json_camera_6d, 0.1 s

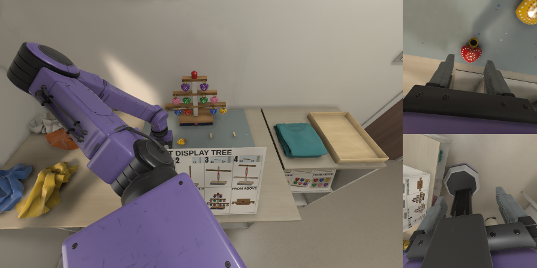R 378 233 222, 0 62 78, 54 66 -52, 94. L -176 91 761, 1 77 63, 100 -4 3, 56. Base. Head 57 52. Camera 710, 0 -62 -78
{"right": {"position": [0.378, 0.233, 0.222], "rotation": [0.841, -0.424, 0.336, 0.541, 0.659, -0.523], "gripper": 0.094}, "left": {"position": [-0.176, 0.091, 0.761], "rotation": [-0.046, -0.633, 0.773, 0.999, -0.035, 0.030], "gripper": 0.056}, "base": [0.000, 0.000, 0.000], "head": [1.001, 0.899]}

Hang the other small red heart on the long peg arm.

{"right": {"position": [0.377, 0.232, 0.223], "rotation": [0.841, -0.423, 0.336, 0.540, 0.658, -0.524], "gripper": 0.094}, "left": {"position": [-0.176, 0.106, 0.781], "rotation": [-0.046, -0.634, 0.772, 0.999, -0.035, 0.030], "gripper": 0.056}, "base": [0.000, 0.000, 0.000], "head": [1.001, 0.899]}
